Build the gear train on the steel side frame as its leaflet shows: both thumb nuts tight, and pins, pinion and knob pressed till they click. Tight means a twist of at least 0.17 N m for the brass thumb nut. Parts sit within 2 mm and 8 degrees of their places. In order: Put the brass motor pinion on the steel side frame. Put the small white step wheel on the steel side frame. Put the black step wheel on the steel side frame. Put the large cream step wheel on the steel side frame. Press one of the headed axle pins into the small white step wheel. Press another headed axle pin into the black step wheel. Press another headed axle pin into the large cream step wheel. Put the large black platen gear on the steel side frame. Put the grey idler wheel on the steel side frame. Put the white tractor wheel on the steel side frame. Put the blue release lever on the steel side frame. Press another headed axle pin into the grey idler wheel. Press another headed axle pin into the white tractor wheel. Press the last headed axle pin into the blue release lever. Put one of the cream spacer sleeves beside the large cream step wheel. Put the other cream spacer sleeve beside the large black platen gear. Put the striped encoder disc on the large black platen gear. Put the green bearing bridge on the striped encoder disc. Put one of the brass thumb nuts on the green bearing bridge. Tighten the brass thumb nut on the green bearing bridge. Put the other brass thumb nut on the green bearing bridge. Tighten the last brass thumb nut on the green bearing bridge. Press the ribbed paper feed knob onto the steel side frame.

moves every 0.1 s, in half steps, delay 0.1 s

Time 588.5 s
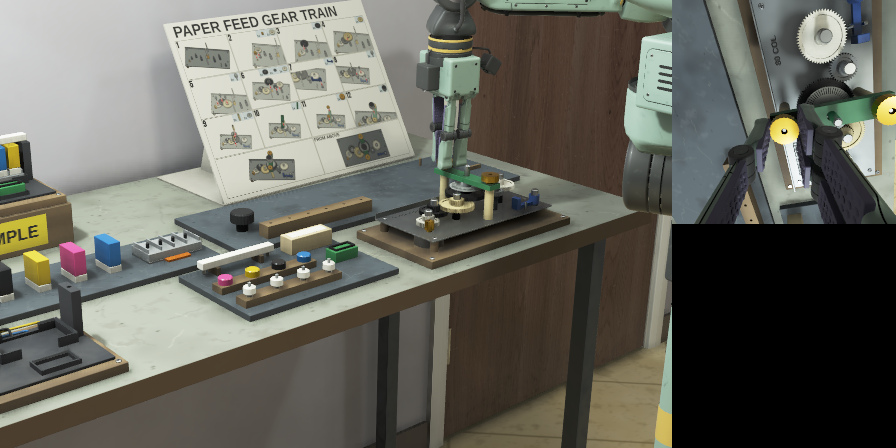C520 R542614649500600501547500412023e632560654

R499498497498466499500
R500500500498440499500
R501500503499416502500
R499500502499398502500
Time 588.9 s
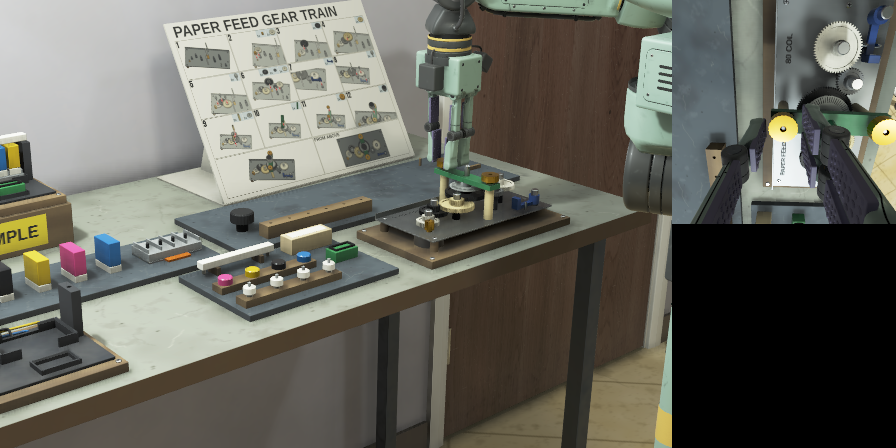C520 R542614649500600500572500431031e631563655

R500500500500390500500e487552523
R500502500502390501500e490532514
R500502500500388500500e496512505
R500500500500388500500e501494498
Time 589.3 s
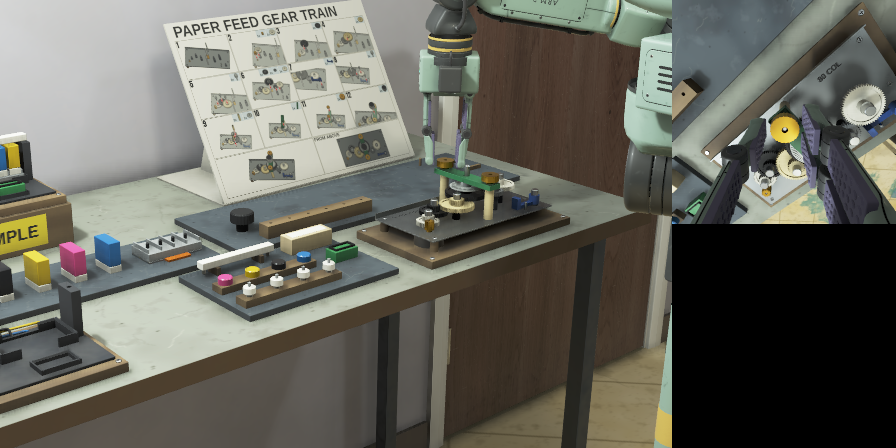C520 R542614649500600500600500505031e630572659

R500500500500388500500
R500500500500390500500e500500500
R500500500500390500500e501494498
R500498500500390500500e503494499
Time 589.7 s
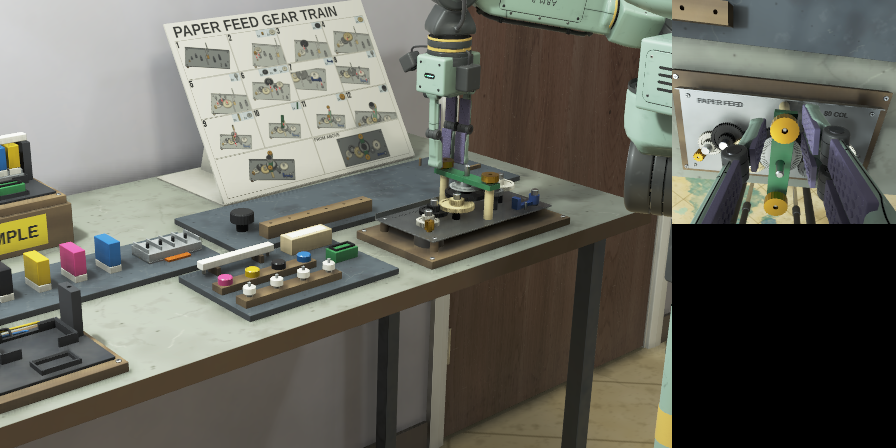C520 R542614649500600500563500578031e629573660

R500500500499388502500e497504501
R500502500499390502500e502504501
R500500500500390500500e503492497
R502500501500392500500e500500500
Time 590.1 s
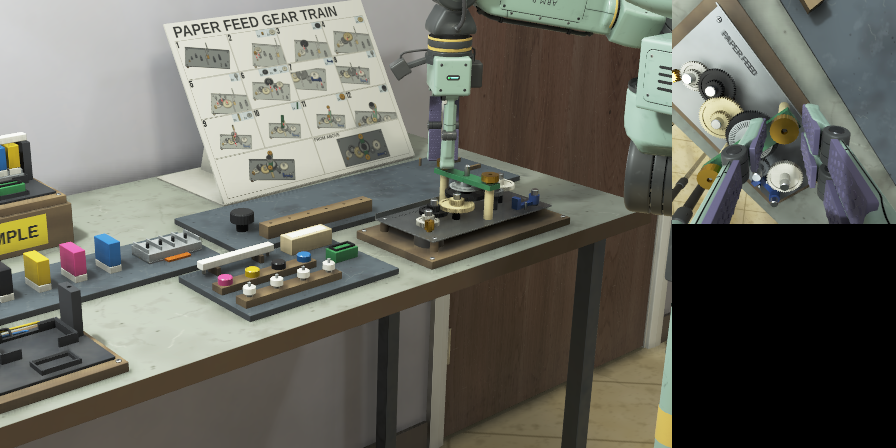C520 R542614649500600500485500599031e629573660

R500500500500388500500e499504502
R500500500500388500500e499504502
R500500500500388500500e503492497
R500500500500388500500e500500500
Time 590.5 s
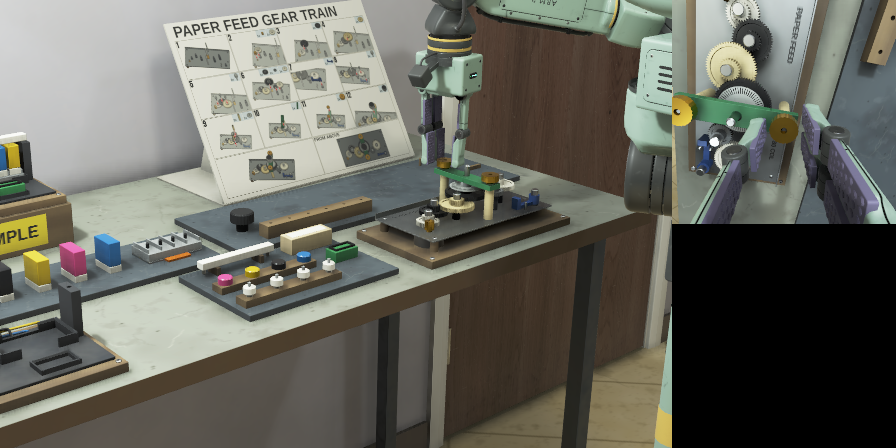C520 R542614649500600500417500555031e629573660

R500500500500390500500e500500500
R500500500499390502500e500502500
R500500500500390500500e503496499
R500500500500392500500e499504502
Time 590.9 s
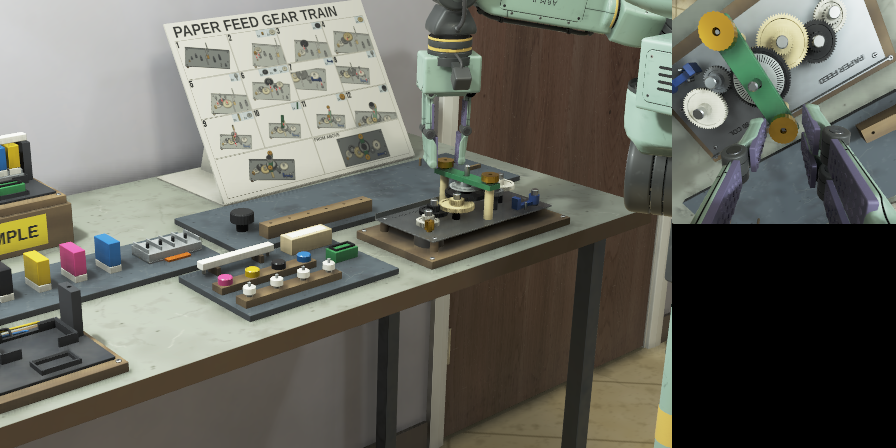C520 R542614649500600500403500476031e629572659

R500500500500406500500e501496498
R500500500500426500469e498498499
R500498500500454500500
R500500500500486500500
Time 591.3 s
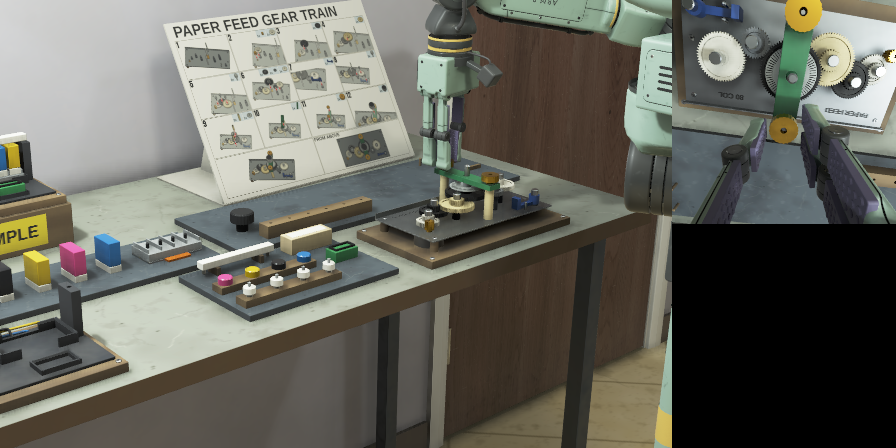C520 R542614649500600500437500423028e629572659

R500500500500528500500
R498500499500562500500
R498500499500588500500
R500500500500604500500e512450476
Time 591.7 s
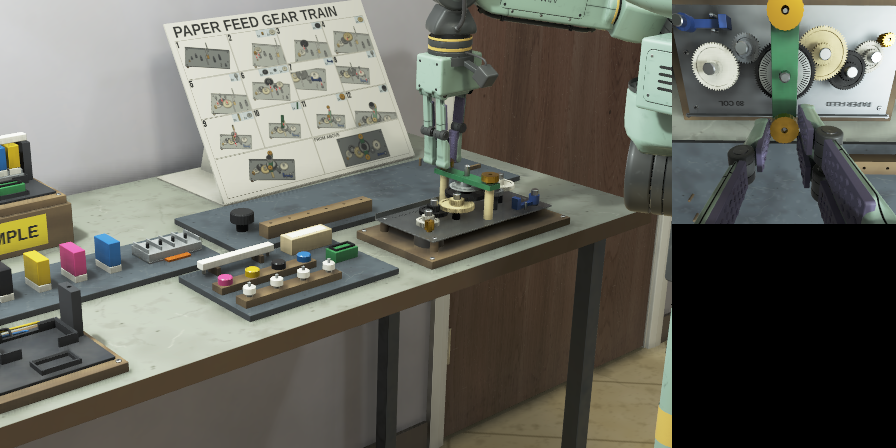C520 R542614649500600500418500443023e630570659

R500500500500610500500e506472487
R498500499500610500500e502484492
R498500499500612500500e501496498
R498500499500610500500e501496498
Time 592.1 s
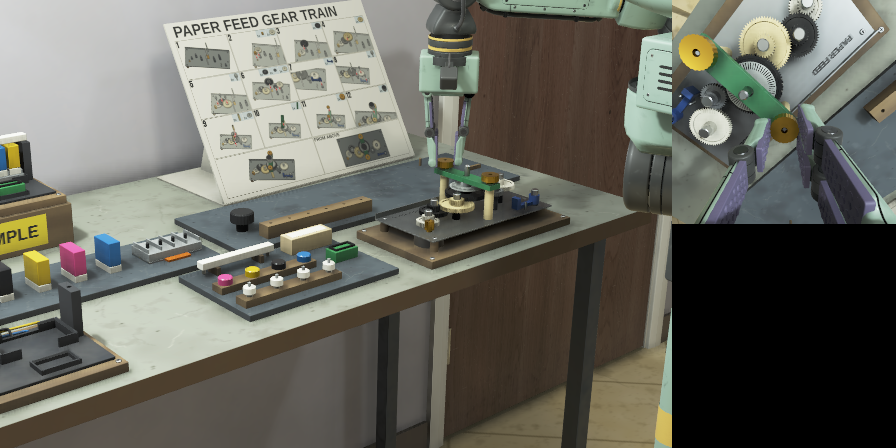C520 R542614649500600500402500520023e631564655

R498500499500612500500e500498500
R500500500500612500500e497502501
R500500500501610498500e498498499
R500500500501612498500e497502501
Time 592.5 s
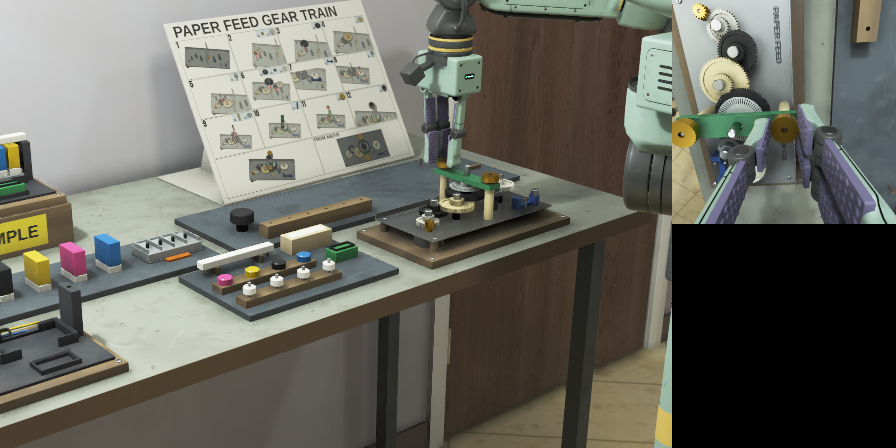C520 R542614649500600500449500586023e632563655

R500500500500614500500e498500499
R500500500500612500500e500500500
R500500500500612500500e499504502
R500500500500610500500e501498498
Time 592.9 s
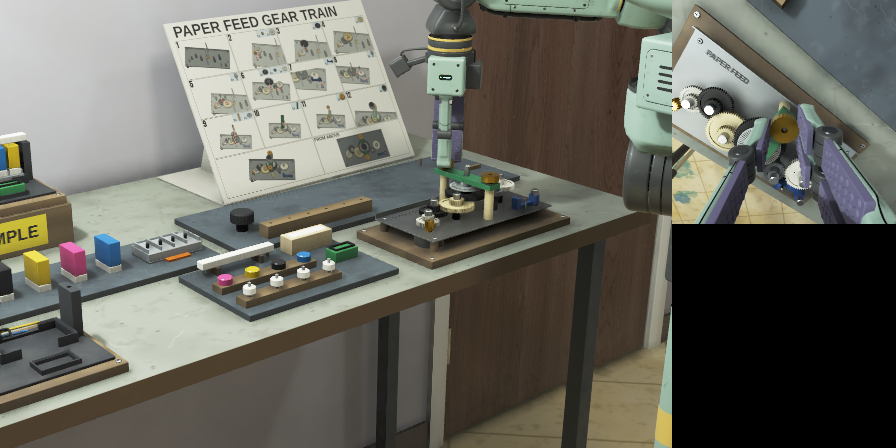C520 R542614649500600500521500598023e631563655

R500500500500612500500e500502500
R500500500500612500500e500500500
R500500500501610498500e498496499
R500500500501612498500e497500501
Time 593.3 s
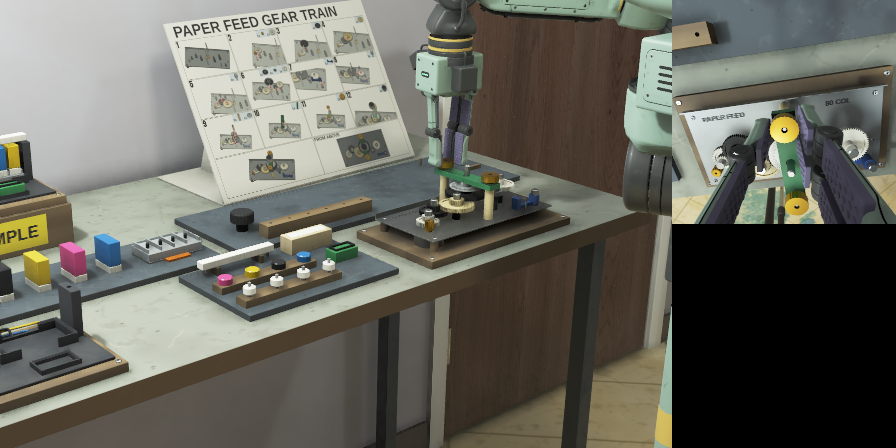C520 R542614649500600500591500542023e632564655

R500500500500612500500e501498498
R500500500500612500500e502502501
R501500498500614500500e500500500
R501500498500610500500e499502502
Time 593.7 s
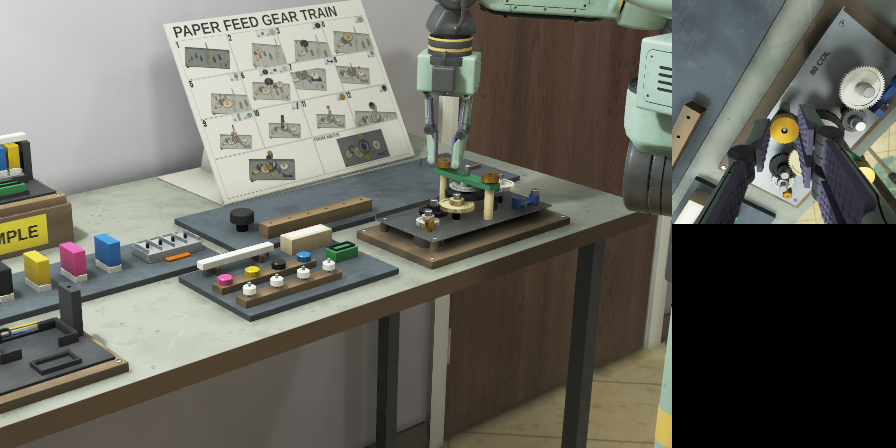C520 R542614649500600500593500462024e632564655

R500500500498600499500
R501500498498582499500
R501500498500548500500e501482490
hold
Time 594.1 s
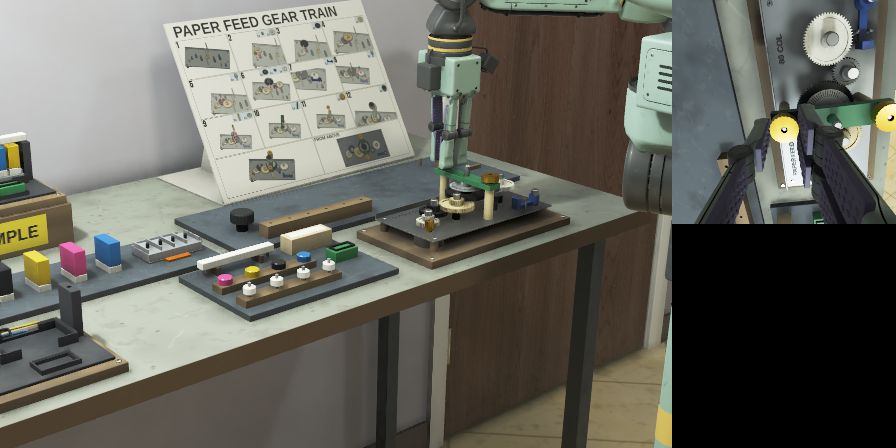C520 R542614649500600500550500413023e632560654

hold
hold
R500500500498514499500
R500500500498524499500
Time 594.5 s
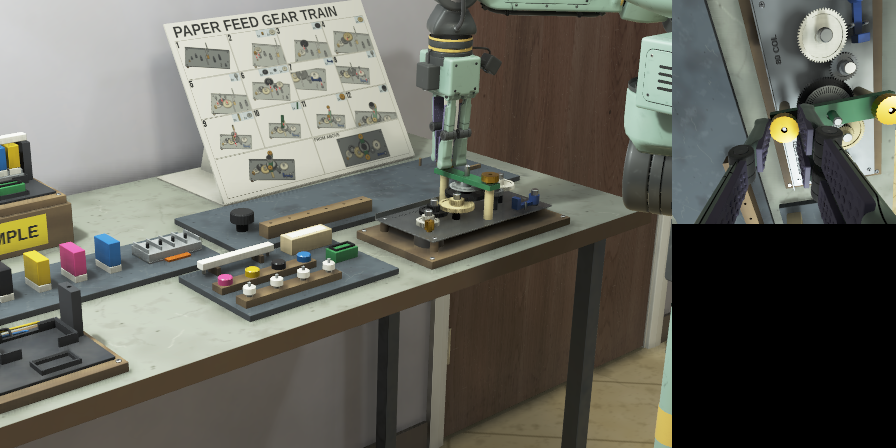C520 R542614649500600500546501411023e632560654

R501500498500518500500
hold
hold
R501500498500502500510
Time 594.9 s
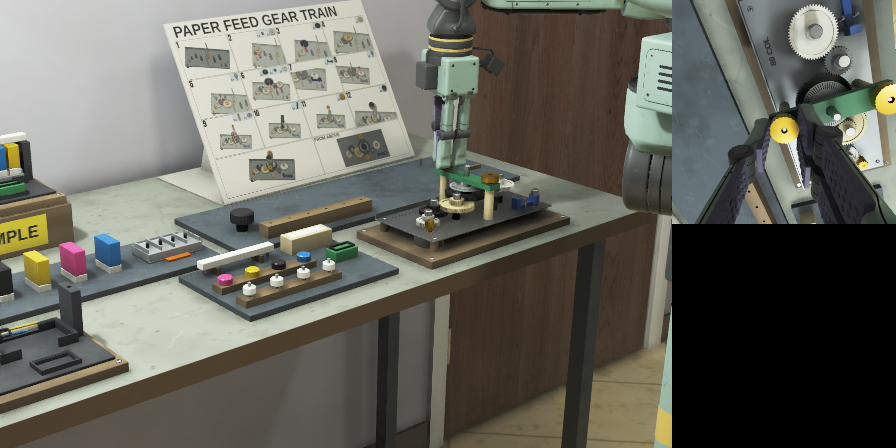C520 R542614649500600500537500407023e632558653

hold
hold
hold
R497496501
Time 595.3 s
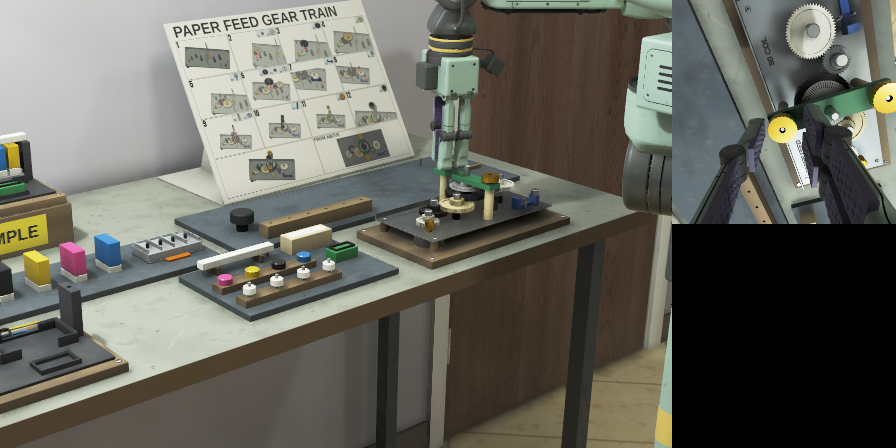C520 R542614649500600500536500407033e632558653

R492482500
R480468496500496500512
R451474489500492500500e448494513
R422490482500488500500e415520532
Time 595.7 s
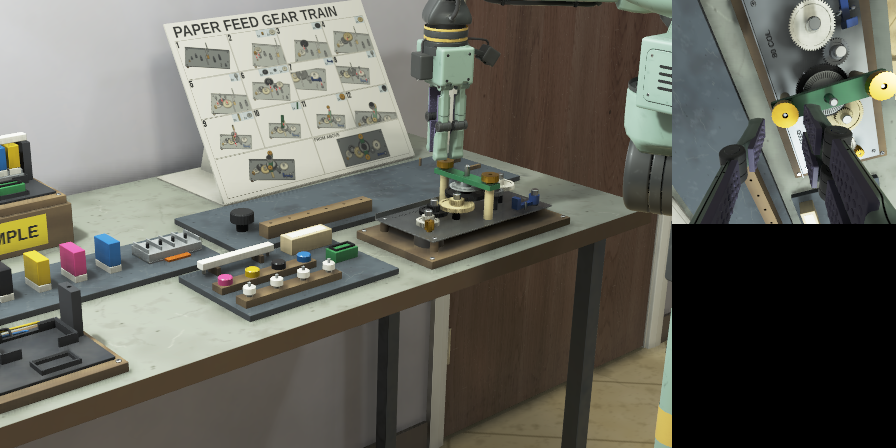C520 R539609649500600500538500407035e630557652

R404508479500486500500e395526535
R402518478500484500500e395514520
R398520477500484500500e394508511
R400520477502484501500e398512504
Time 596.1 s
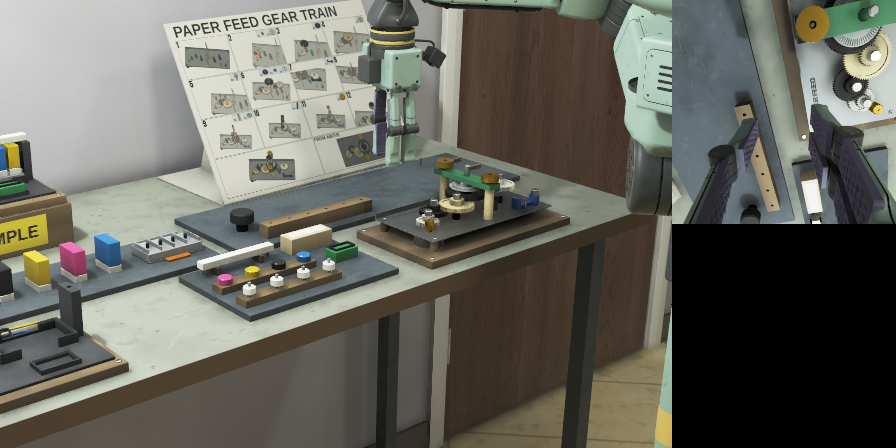C520 R521611644500600500547500411045e610560658

R400520477501484503500e401512496
R398522477499484502500e400514490
R398522477499484502500e400516486
R400520479501486503500e403518481
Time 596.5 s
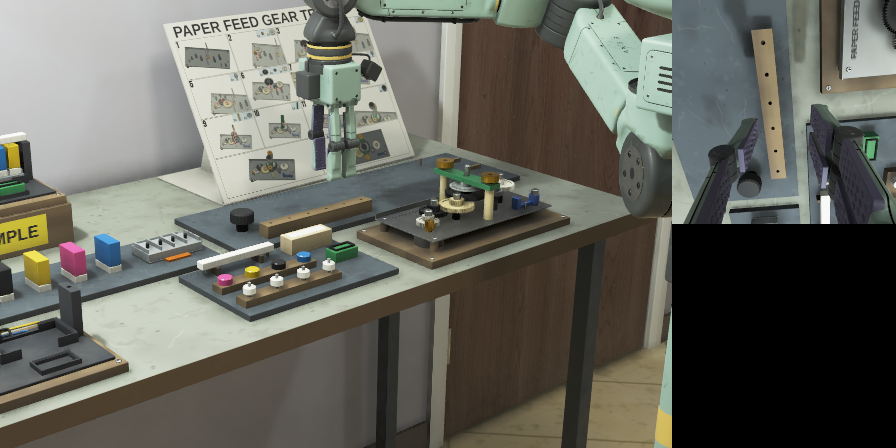C520 R496616639501600499558499419045e587563658

R398520479501486503500
R404522479501486503500
R418520481501486503500
R437516487501490503500
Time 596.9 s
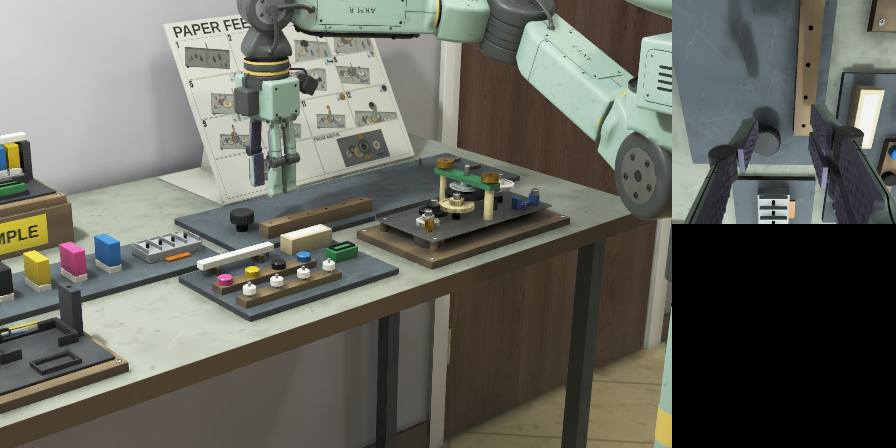C520 R475620634501600500566499425045e565567652

R458516493501494503500
R478516497501496503500
R492510500
hold
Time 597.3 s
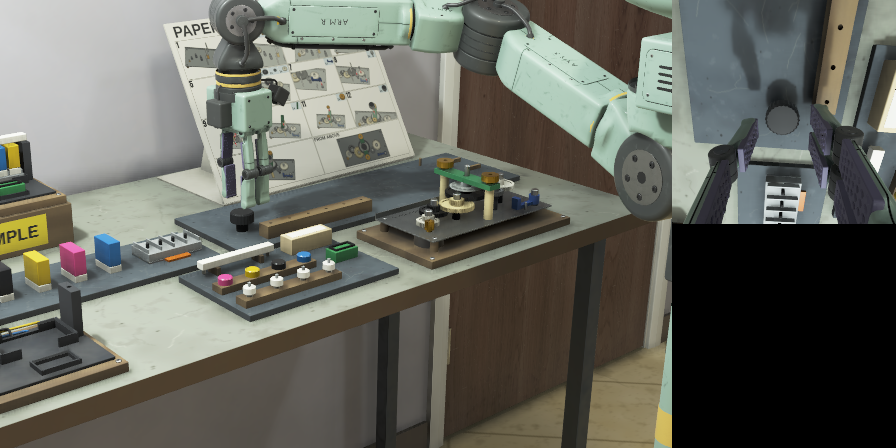C520 R467623632500600500570500428045e556570647

hold
hold
R501512503
R501522503
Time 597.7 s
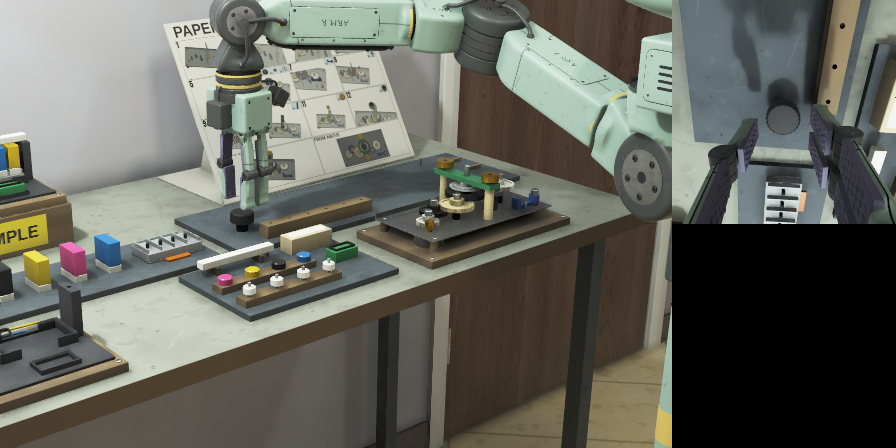C520 R467624632500600500570500428045e556570648

R499526502
R500522500
R500514500
hold
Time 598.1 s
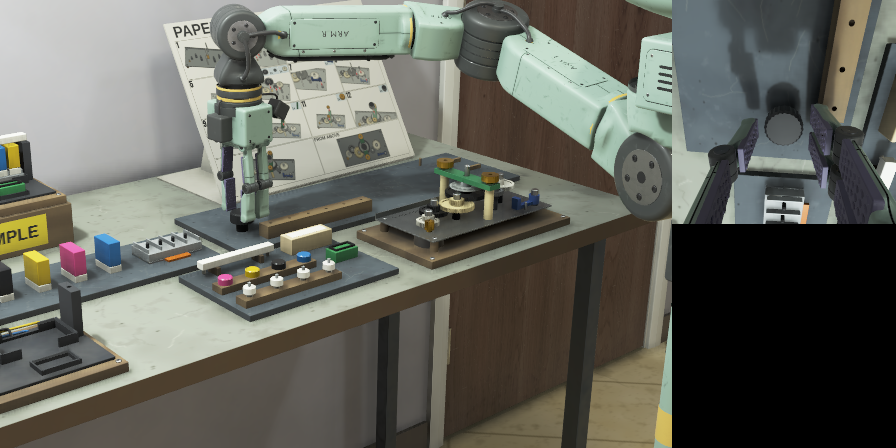C520 R468629632500600500570500428045e556572649

hold
R500500500500500500460
R500500500500500500460
R500500500500500500460
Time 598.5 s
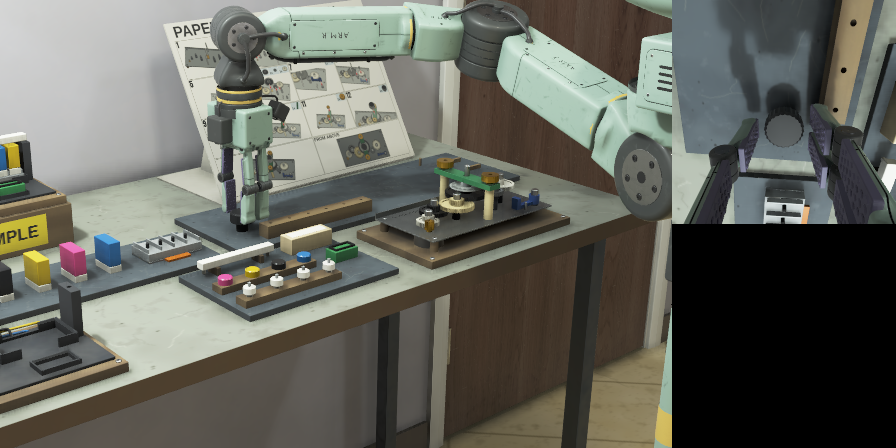C520 R467629632500600500570500428042e556572649

R500500500500500500461
hold
hold
R502498501
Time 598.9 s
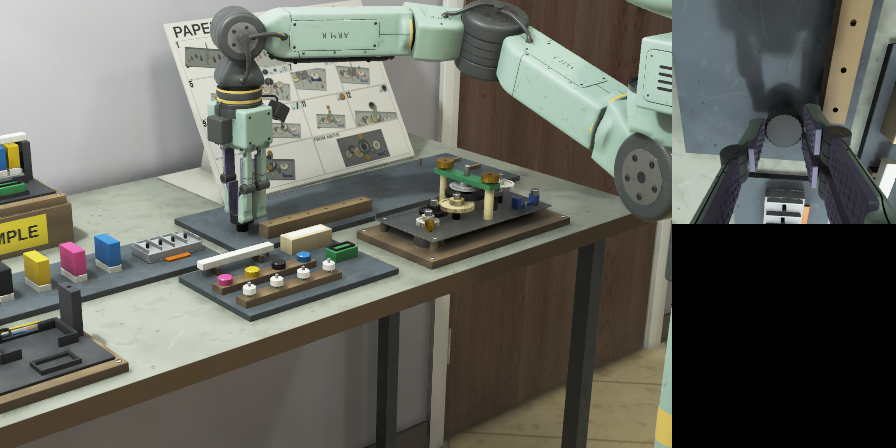C520 R467629632500600500570500428032e556573649

R506484502
R514470502
R537462503
R560464504
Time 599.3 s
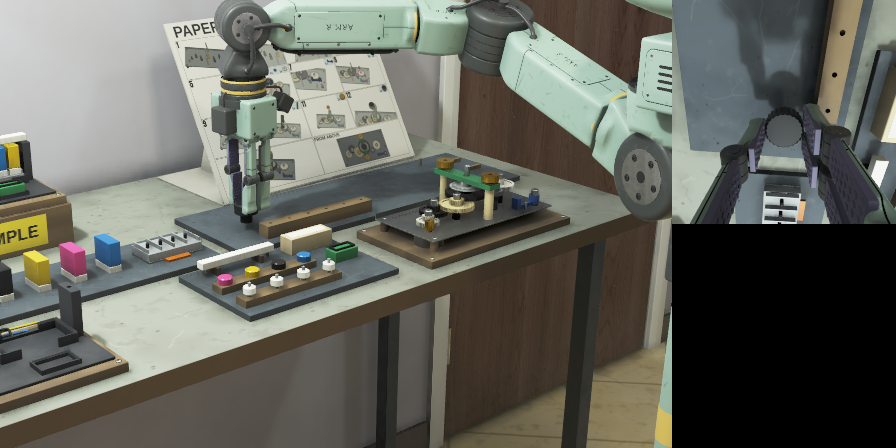C520 R470625633500600500570501428032e558571649

R579470508
R591474509
R600476510e592486528
R600476510e593490525
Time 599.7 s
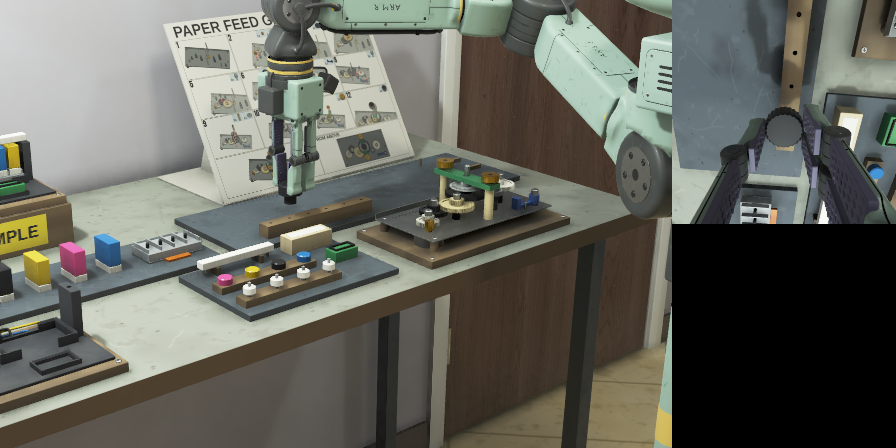C520 R488618635499600501570501428032e573565655

R598476509
R600474510
R601474510
R601476510
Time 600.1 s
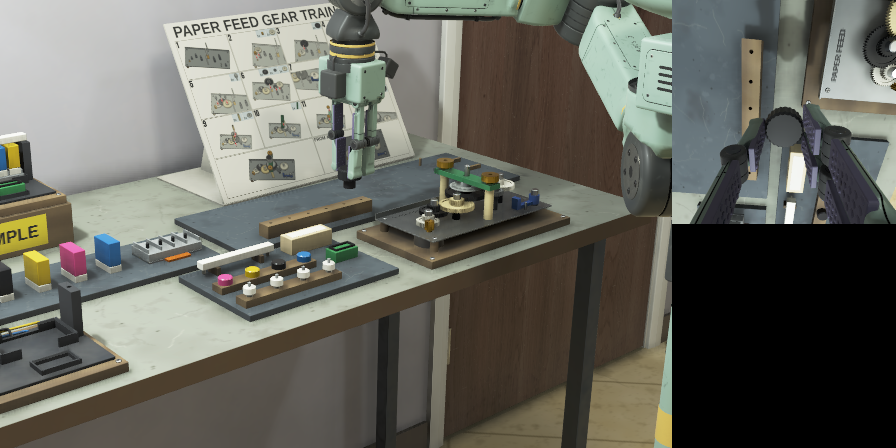C520 R509613637499600501570501428032e594562659

R598476509e594502500
R598476509
R598476509
R596476509
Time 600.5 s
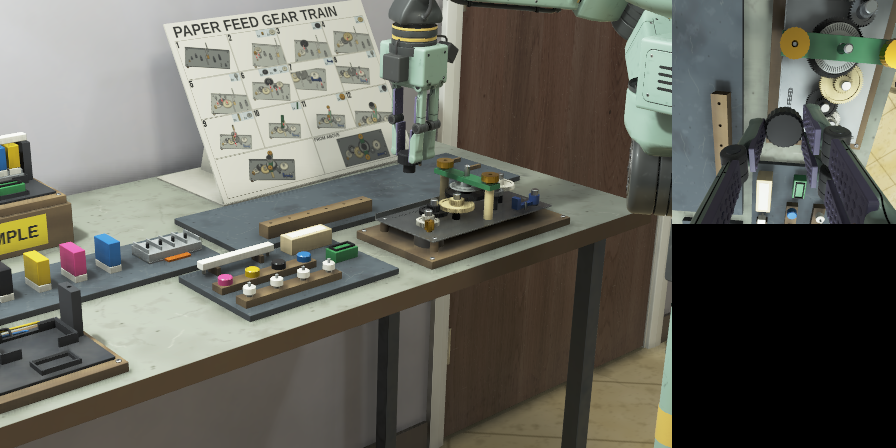C520 R530608639499600501570501428032e615562658

R583480509
R567486506
R544498505
R524506503e521514498
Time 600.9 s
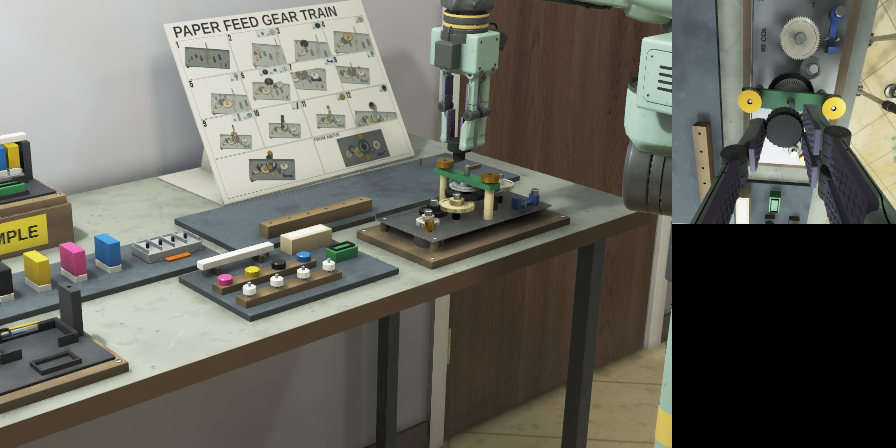C520 R547604640499600501570501428032e633563654

R510506501
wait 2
R500500500
hold
R502502501
hold
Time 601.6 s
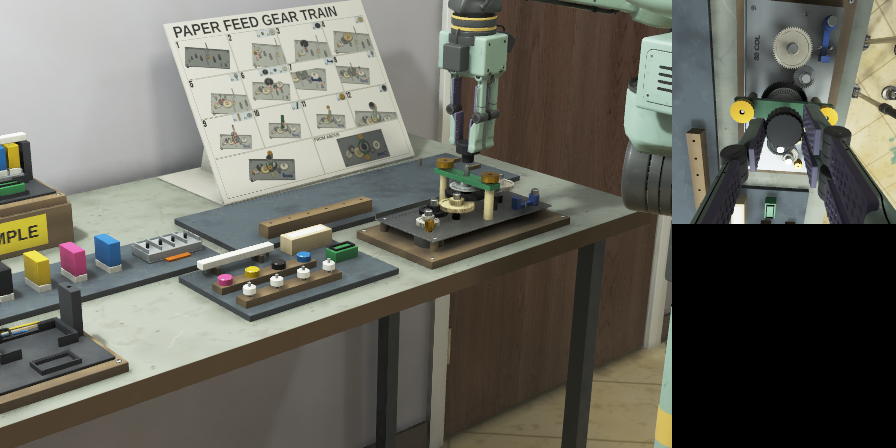C520 R549605641500600500570500428032e636565654

hold
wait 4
R498504499
R498506499
R500506500
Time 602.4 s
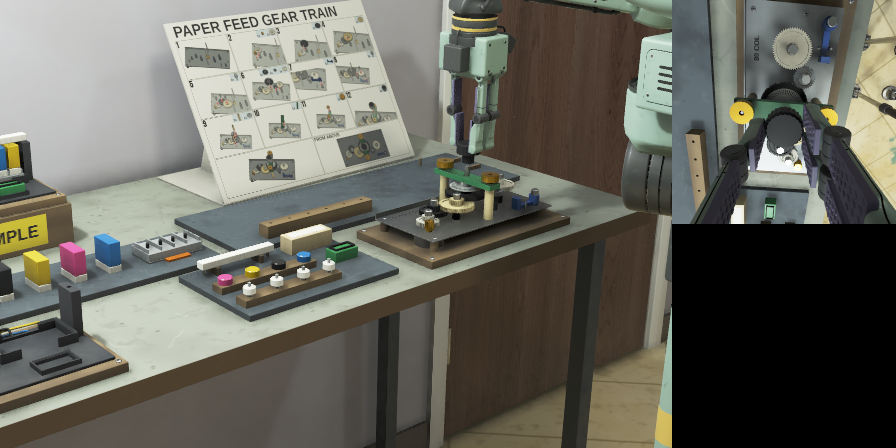C520 R549605641500600500570500428032e636565654

R500506500
R500510500
R500510500
R500506500
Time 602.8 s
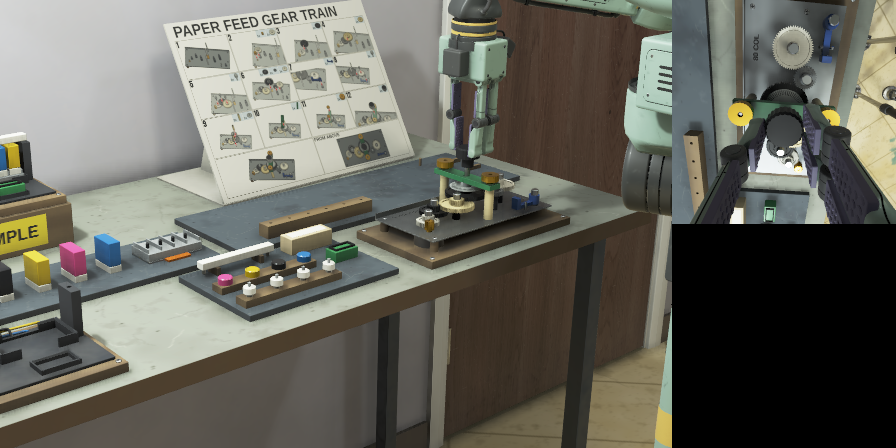C520 R549607641500600500570500428032e636565655

hold
hold
hold
R500508500
R500516500
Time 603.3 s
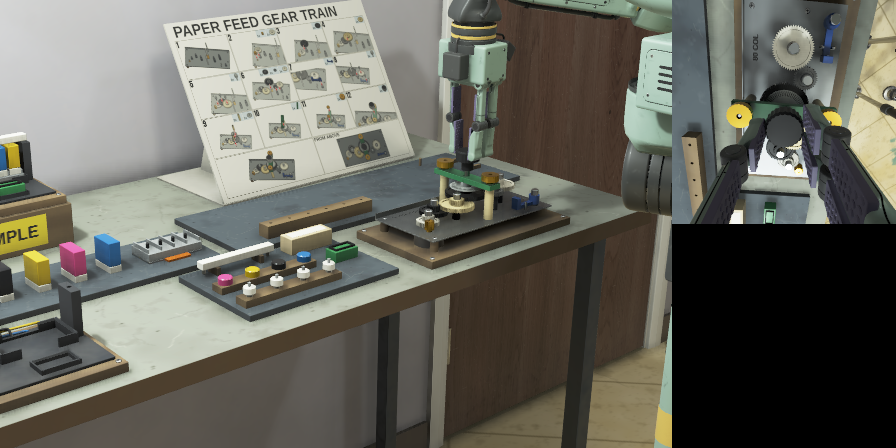C520 R549608641500600500570500428032e636566655

R500520500
R500516500
R500516500
hold
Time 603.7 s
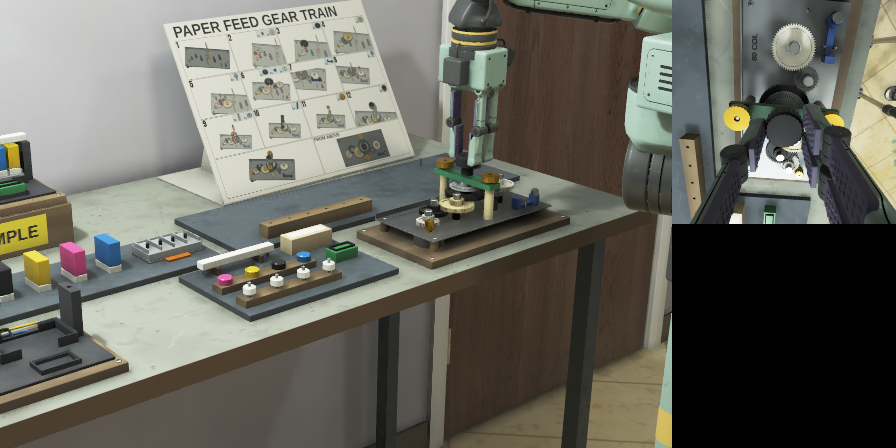C520 R549610641500600501570501428032e637566655

hold
R499508502
R500500500
R500498500
hold
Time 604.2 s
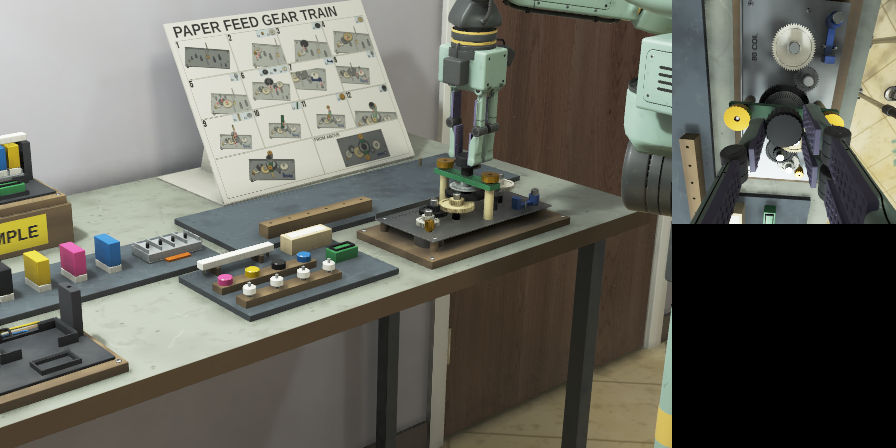C520 R549610641500600501570501428032e637566655

R500498500498500499500
hold
R500498500498500499513
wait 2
R500500500500500500500
